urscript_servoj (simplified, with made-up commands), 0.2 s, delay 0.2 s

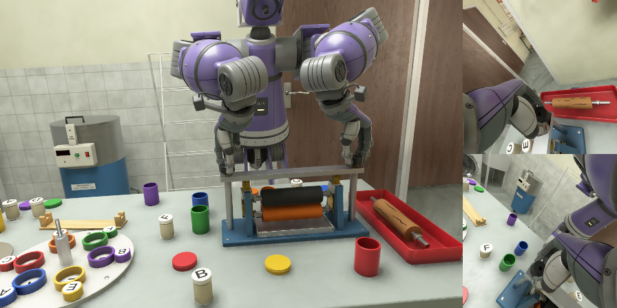R joints 112 11 -103 40 111 -116 -160, 535 -151 973, 0 0 -100, -98 -17 0, 26, tips 15 27 123, 24 68 125, 6 68 125, -10 40 64. L joints 122 10 -120 61 106 -106 170, 534 141 973, 0 0 -100, 56 -83 0, 27, tips 16 -26 124, 23 -68 125, 6 -68 124, -10 -40 64. Torso joints 456. Base. Camera 1190 -166 1190, -96 4 -28, 6 100 -5
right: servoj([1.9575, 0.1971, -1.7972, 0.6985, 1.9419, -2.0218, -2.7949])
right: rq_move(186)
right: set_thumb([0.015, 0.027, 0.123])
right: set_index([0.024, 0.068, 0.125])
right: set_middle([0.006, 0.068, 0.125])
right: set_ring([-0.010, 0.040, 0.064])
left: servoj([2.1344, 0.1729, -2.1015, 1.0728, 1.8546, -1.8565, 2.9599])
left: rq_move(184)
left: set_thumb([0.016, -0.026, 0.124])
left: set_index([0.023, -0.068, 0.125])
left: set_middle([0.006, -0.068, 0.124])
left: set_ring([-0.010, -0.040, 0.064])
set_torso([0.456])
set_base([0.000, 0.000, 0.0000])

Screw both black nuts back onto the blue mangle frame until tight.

right: servoj([1.9351, 0.3670, -1.7114, 0.7839, 2.1746, -1.8148, -2.1653])
right: rq_move(228)
right: set_thumb([0.017, 0.043, 0.119])
right: set_index([0.023, 0.058, 0.123])
right: set_middle([0.006, 0.060, 0.123])
right: set_ring([-0.010, 0.040, 0.059])
left: servoj([2.2483, 0.2828, -2.1498, 1.4994, 1.5486, -1.6524, 2.6033])
left: rq_move(224)
left: set_thumb([0.016, -0.038, 0.122])
left: set_index([0.023, -0.063, 0.124])
left: set_middle([0.006, -0.062, 0.123])
left: set_ring([-0.010, -0.040, 0.059])
